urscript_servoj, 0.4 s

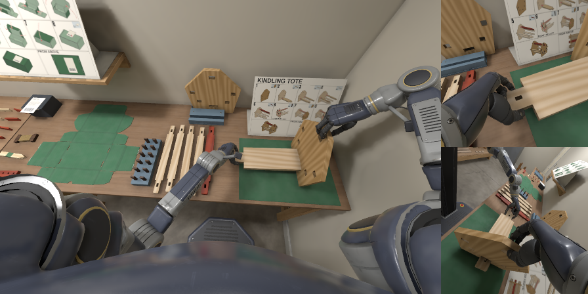R joints 68 69 -69 72 101 -101 -86, 447 -355 1128, 1 0 -100, -1 100 0, 12, tips 16 32 124, 25 59 125, 7 59 124, -10 42 56, -22 42 51. L joints 14 3 -47 83 3 -39 43, 446 -54 904, 0 -51 -86, -100 -1 0, 28, tips 16 -17 124, 16 -75 125, 6 -45 62, -10 -43 56, -22 -42 51. Torso joints 760. Base. Head 4 60. Camera 97 5 1604, 50 3 -87, 6 -100 0
servoj([1.1802, 1.2030, -1.2090, 1.2509, 1.7592, -1.7582, -1.4947]) # right
rq_move(224) # right
set_thumb([0.016, 0.032, 0.124]) # right
set_index([0.025, 0.059, 0.125]) # right
set_middle([0.007, 0.059, 0.124]) # right
set_ring([-0.010, 0.042, 0.056]) # right
set_little([-0.022, 0.042, 0.051]) # right
servoj([0.2475, 0.0529, -0.8211, 1.4522, 0.0553, -0.6774, 0.7471]) # left
rq_move(180) # left
set_thumb([0.016, -0.017, 0.124]) # left
set_index([0.016, -0.075, 0.125]) # left
set_middle([0.006, -0.045, 0.062]) # left
set_ring([-0.010, -0.043, 0.056]) # left
set_little([-0.022, -0.042, 0.051]) # left
set_torso([0.760])
set_base([0.000, 0.000, 0.0000])
set_head([0.0612, 1.0481])

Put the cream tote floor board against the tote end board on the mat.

servoj([1.1806, 1.2058, -1.2037, 1.2562, 1.7600, -1.7665, -1.4863]) # right
rq_move(254) # right
set_thumb([0.019, 0.063, 0.111]) # right
set_index([0.021, 0.043, 0.118]) # right
set_middle([0.005, 0.045, 0.117]) # right
set_ring([-0.010, 0.043, 0.056]) # right
set_little([-0.021, 0.041, 0.052]) # right
servoj([0.2456, 0.0525, -0.8234, 1.4591, 0.0599, -0.6811, 0.7440]) # left
rq_move(221) # left
set_thumb([0.019, -0.051, 0.114]) # left
set_index([0.019, -0.044, 0.115]) # left
set_ring([-0.010, -0.044, 0.055]) # left
set_little([-0.021, -0.042, 0.051]) # left
set_base([0.000, 0.000, -0.0002])
set_head([0.0584, 1.0469])
